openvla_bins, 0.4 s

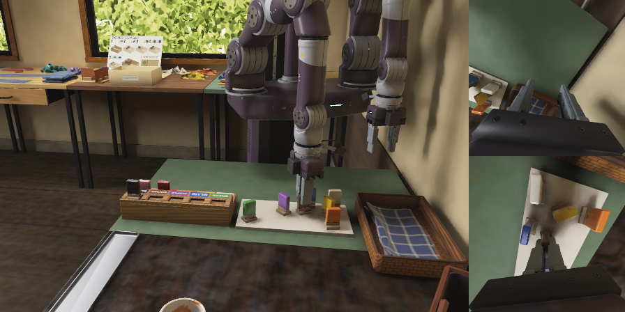R 184 111 1022, 0 94 35, 31 34 -89, 12. L 425 -25 1119, 0 93 36, 99 -6 15, 50. Base. Camera 525, 0 -93 -36

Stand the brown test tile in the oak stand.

127 104 119 128 128 128 26 128 128 128 128 128 128 136 128 128 128
